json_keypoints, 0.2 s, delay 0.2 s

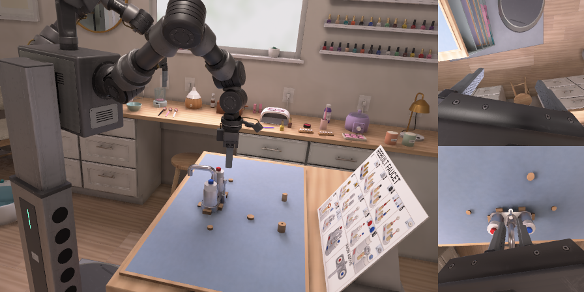R 188 -613 162, 0 0 -100, -85 -53 0, 24. L 456 -20 299, 0 0 -100, 0 100 0, 110. Base. Camera -699 -1145 619, 78 51 -36, 56 -82 6
{"right": {"points": [187.6, -612.4, 282.4, 206.3, -601.0, 162.5, 169.2, -624.2, 162.4]}, "left": {"points": [456.4, -19.8, 419.4, 456.3, 45.3, 299.4, 456.3, -84.7, 299.3]}, "base": [0.0, 0.0, 0.000]}

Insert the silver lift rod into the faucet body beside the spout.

{"right": {"points": [198.8, -639.1, 332.2, 217.4, -627.2, 212.2, 180.3, -650.4, 212.2]}, "left": {"points": [456.6, -20.0, 419.3, 456.4, 45.0, 299.3, 456.5, -85.0, 299.3]}, "base": [-0.1, 0.1, 0.000]}
